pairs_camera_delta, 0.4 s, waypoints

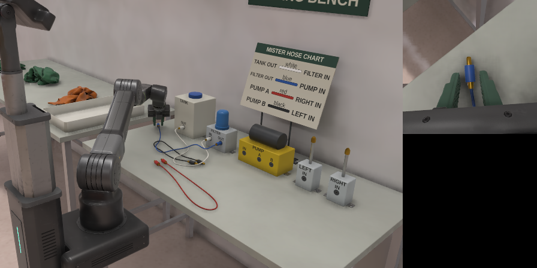R -227 -59 2189, -10 63 77, 99 -2 15, 28. Base. Camera 774, 3 -93 -36

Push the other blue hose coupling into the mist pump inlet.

position x=-1 y=+7 z=+9 rotation rx=-0.2 ry=+0.1 rz=-0.3 grip=-28 | base forward=+0 left=+0 turn_left=+0.0
